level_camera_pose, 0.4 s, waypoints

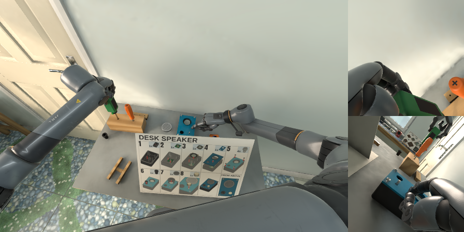R 161 693 413, -29 96 5, -94 -29 16, 0, tips 35 78 94, 29 109 121, 6 40 64, -13 37 60. L -297 499 461, -20 98 3, -15 0 -99, 35, tips 17 -19 124, 26 -71 125, 6 -71 125, -13 -42 57. Base. Head -11 54. Camera 733, 0 81 58, 100 0 0
R540673353471596505406471516000t500500500i500500500m500500500r500500500 L426625365480598503485500401035t500500500i500500500m500500500r500500500 B500500500 E500500

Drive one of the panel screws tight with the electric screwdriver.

R542676353475597505405475516000t500500501i499485504 L438611375480598508461499408020t505460486i498522493m500521492r500501500 E504496
